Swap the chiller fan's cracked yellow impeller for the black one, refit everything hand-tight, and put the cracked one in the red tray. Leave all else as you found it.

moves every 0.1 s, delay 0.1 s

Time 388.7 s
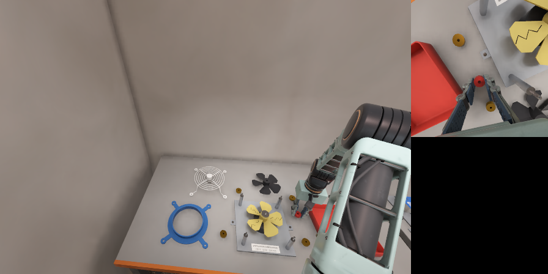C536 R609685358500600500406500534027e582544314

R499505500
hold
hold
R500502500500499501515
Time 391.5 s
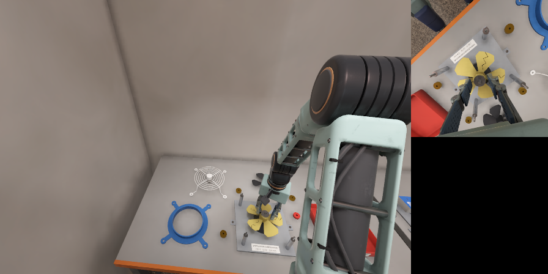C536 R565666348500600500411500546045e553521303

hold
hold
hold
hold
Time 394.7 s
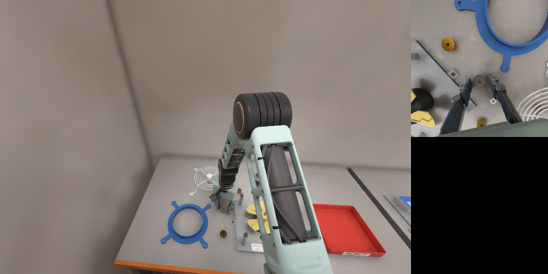C536 R524688365500600500411500546044e530541323

R501463499500500500504
R503452499
R510448496
R520450491
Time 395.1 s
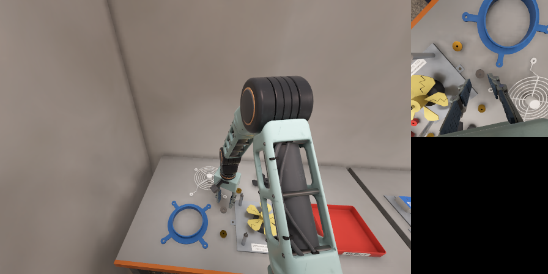C536 R525670365500600501411500545048e531531315

R533457486
R542467482
R548474479
R550477478
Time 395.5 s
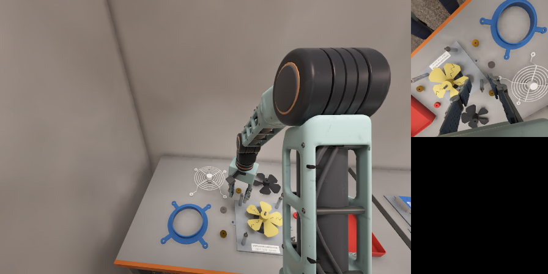C536 R540653358500600501411500545048e539519301

R550485478
R549497479
R540515483
R524535490
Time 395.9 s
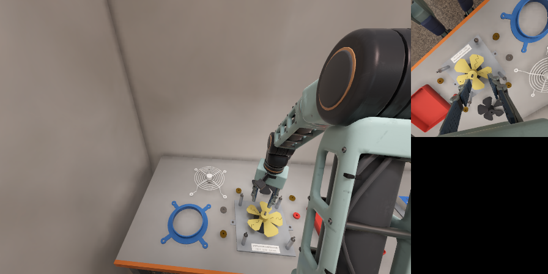C536 R561649349500600501411499546048e547514291

R509544496
R501538500
R500526500
R500517500
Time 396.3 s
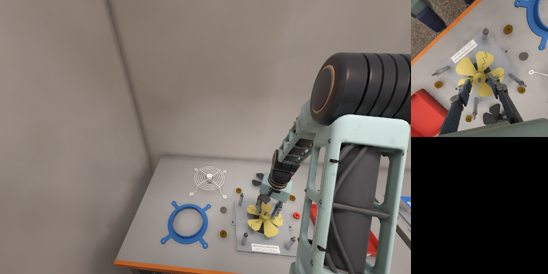C536 R566665347500600500411500546048e553520301

R500509500
R499504500
hold
hold
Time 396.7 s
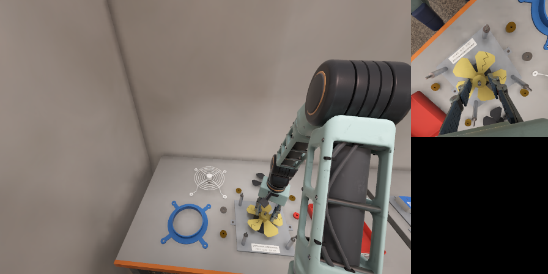C536 R565669348500600500411500546048e553523305

hold
R500500500500500500479
hold
hold
hold
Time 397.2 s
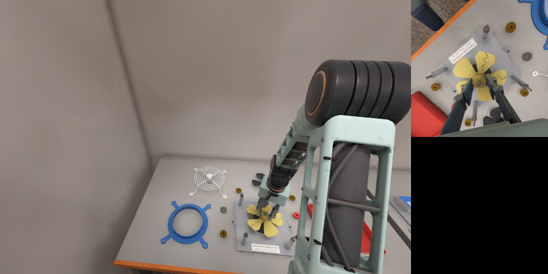C536 R565669348500600500411500546033e553523305

hold
hold
R500491500500500500494
R500476500
R501460500
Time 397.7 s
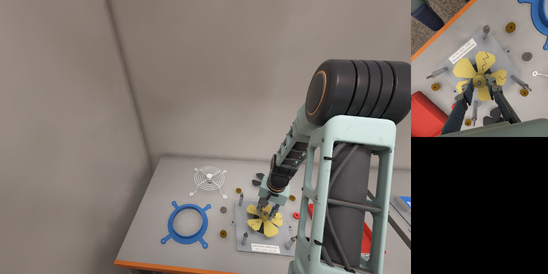C536 R565668347500600500411500546033e553522304

R501449500500502500500
R510447499499504500500
R525454498499505500500
R541473498499506501500
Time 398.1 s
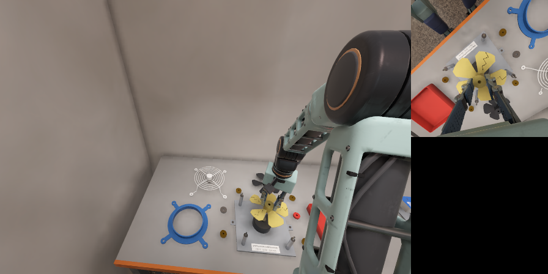C536 R567647348501600500412500548033e550513290

R553497497500507500500
R558513497500507500500
R559518497500506499500
R559518497500506499500e532516515
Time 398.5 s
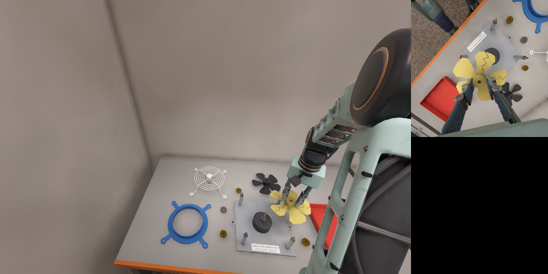C536 R588643347499600500417500556033e557514290

R560518496500506499500
R559518496501506499500
R558518496501507499500
R558518497500507499500
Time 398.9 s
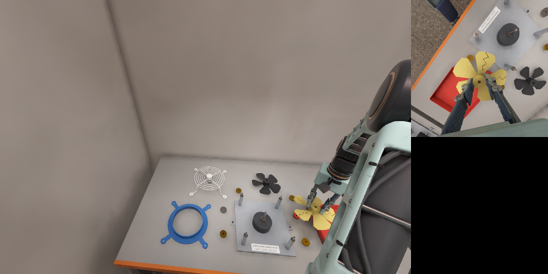C536 R614651346499600500423500563033e571522297

R559518497500506499500
R555518497500506499500
R548518497501507499500
R536518498501506499500
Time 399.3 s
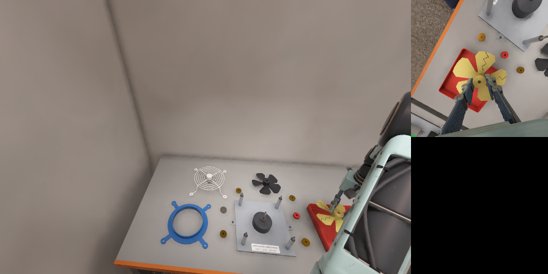C536 R639659344499600499429500571033e586535301

R523519499501505499500
R511516500500504499500
R504508500
hold
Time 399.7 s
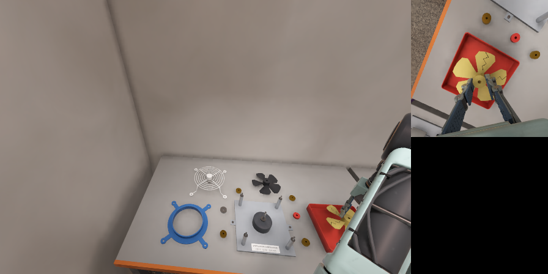C536 R650667344499600500435500576033e594544304

hold
hold
R500513500
R500526499
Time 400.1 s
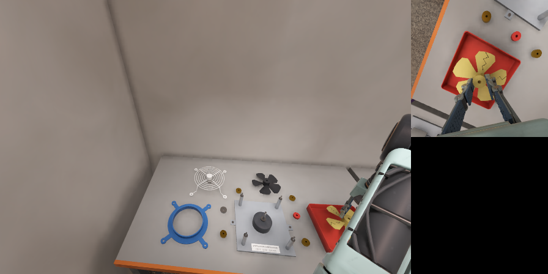C536 R651667344500600500436500576033e594544304

R500531499
R500526500
R500518500
R500510500
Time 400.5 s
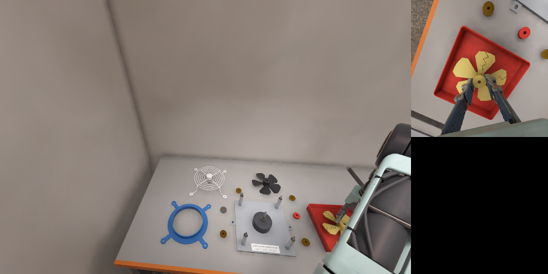C536 R651679344500600500436500576033e597550306

R500504500
hold
hold
R500500500500500500515
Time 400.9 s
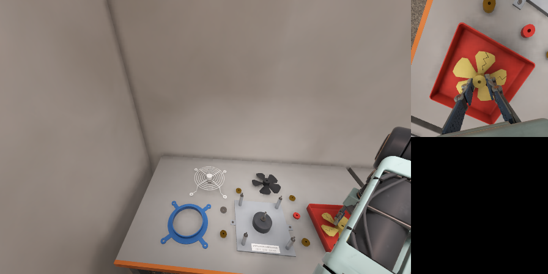C536 R651682344500600500436500576033e598552307

hold
hold
hold
R500497500
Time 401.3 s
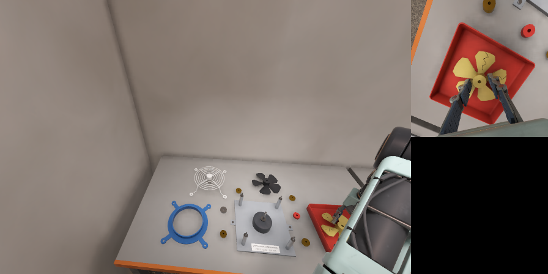C536 R651682344500600500436500576048e598552307

R499485501500498500500
R496472504500496500504
R485468515500494500500
R472473527500492500500
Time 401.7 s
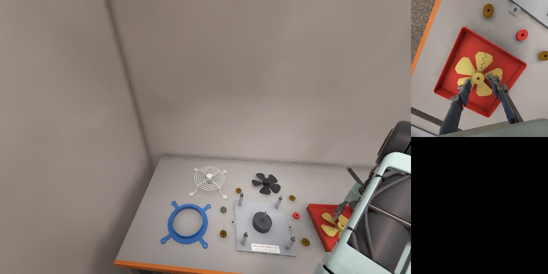C536 R649674345500600500433500574052e596548306

R463486537500491500500
R458496541499490500500
R457501542499490500500
R457501543500491500500
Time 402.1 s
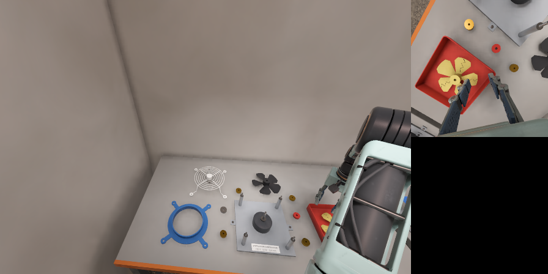C536 R633668361501600500423501564052e586543310

R457500542501491501500
R457500542500491501500
R457501543500491500500
R457501543500490500500
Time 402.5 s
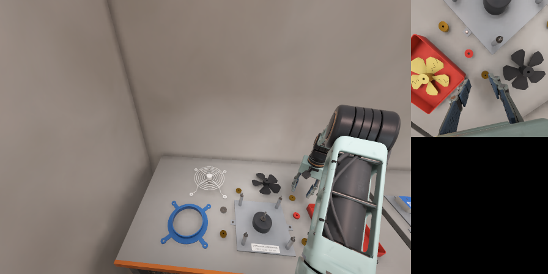C536 R613668379500600499415500553052e577546318

R457501542500490500500
R459501540501491500500
R463503537501491500500
R469505531501491500500
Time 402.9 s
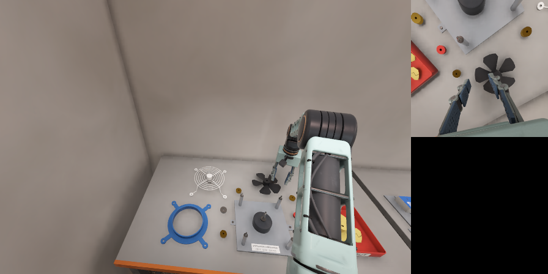C536 R595669397500600500408500540052e568552326

R480511520500492500500
R489515511500493501500
R496512504
R500504501501499500500
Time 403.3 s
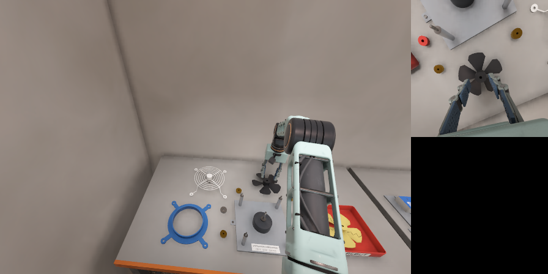C536 R587674404500600499404500529052e564560332

hold
hold
R499511501
R499522501
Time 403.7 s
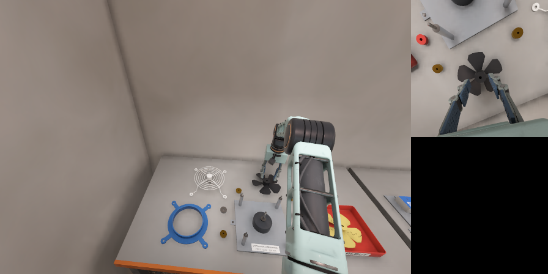C536 R587674405500600500404500529052e564560332

R499522501
R500513501500500500475
R500505500
hold
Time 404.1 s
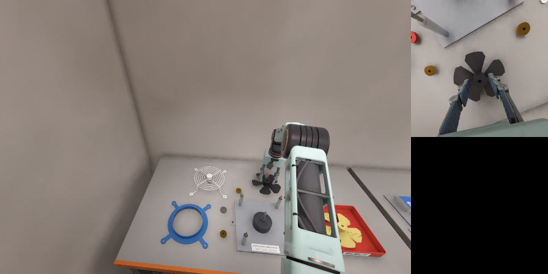C536 R586682405500600500404500529048e564566334

R500500500
hold
hold
R500497500
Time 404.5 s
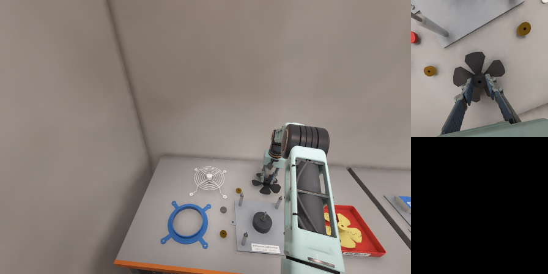C536 R586682405500600500404500529034e564566334

R500485500500501500500
R500469500500502500500
R499455498500502500500
R497448493500503500500
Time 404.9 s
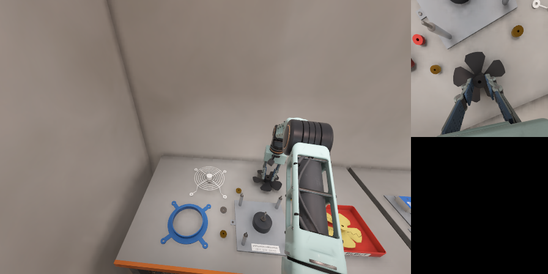C536 R586673405500600500405500531034e564562332

R492451479500503500500
R487461465499503500500
R482475453499503500500
R479486446499504501500
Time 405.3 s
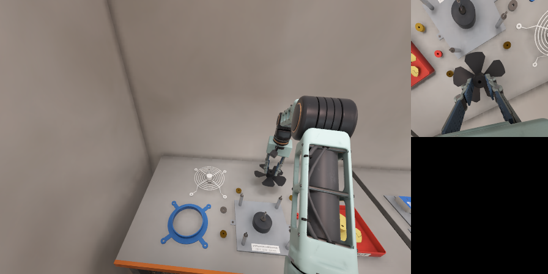C536 R582654394501600501406500535034e560543323

R478492444499504501500
R479492444499503500500
R478493444499503500500
R479494446498503501500
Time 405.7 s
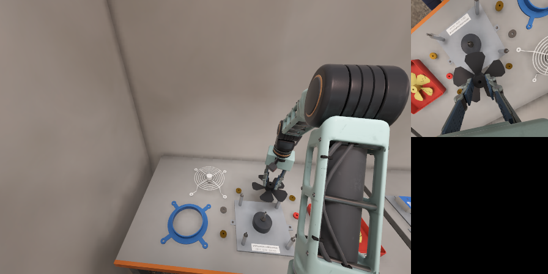C536 R574650370501600501408500540034e554525307

R481496451498503501500
R485500460499503500500
R490508473499503500500
R495513486
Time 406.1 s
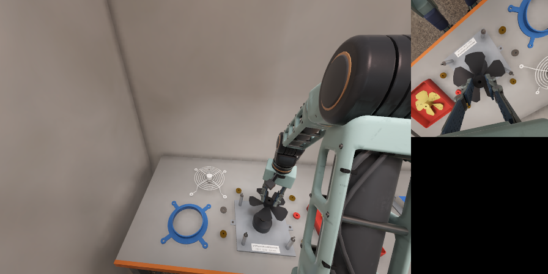C536 R566650350500600501410500544034e550515294

R498510495499501501500
R499504498
hold
hold
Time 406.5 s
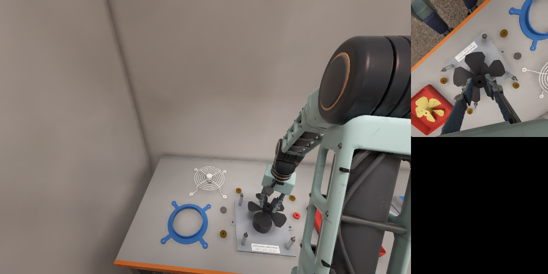C536 R565653347500600500411500545034e550515294

R500506501
R500512500
R500515500
R500514500
